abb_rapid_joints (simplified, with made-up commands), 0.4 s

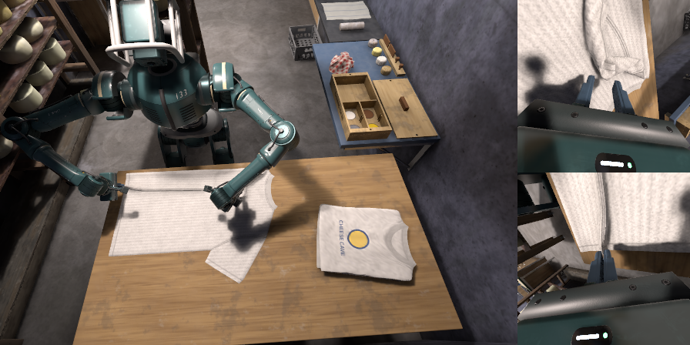R joints 94 66 -121 119 -80 82 -40, 266 -292 63, -46 0 -89, 89 -1 -46, 3. L joints 92 38 -115 99 -74 89 -75, 358 213 72, -46 18 -87, -63 63 46, 33. Torso joints 403. Base. Camera 857 297 1060, -52 2 -85, 7 100 -3
T_ROB_R: MoveAbsJ [93.9,65.7,-121.2,118.9,-79.9,82.1,-40.5], v10, fine, tool0;
T_ROB_R: g_MoveTo 2.8;
T_ROB_L: MoveAbsJ [91.6,38.2,-115.3,99.2,-74.3,89.3,-75.1], v10, fine, tool0;
T_ROB_L: g_MoveTo 33.5;
Set_torso [402.6];
Set_base [0.0,0.0,0.0];

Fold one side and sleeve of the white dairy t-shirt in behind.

T_ROB_R: MoveAbsJ [94.5,71.3,-121.9,126.8,-89.1,78.2,-36.3], v80, fine, tool0;
T_ROB_R: g_MoveTo 6.4;
T_ROB_L: MoveAbsJ [93.5,43.1,-116.4,110.7,-82.8,83.5,-82.0], v150, fine, tool0;
Set_torso [406.3];
Set_base [0.1,0.1,0.0];
